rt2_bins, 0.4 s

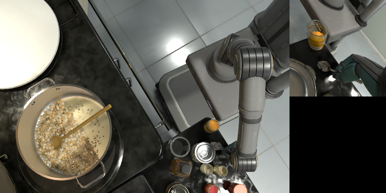R 222 299 25, 45 6 -89, -86 -24 -45, 0, tips 12 38 103, 17 44 105, 4 43 104. Camera 493 174 1209, -8 -17 -98, -90 44 0

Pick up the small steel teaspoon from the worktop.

0 129 128 125 127 137 120 254 128 125 129 128 130 129 128 130 128
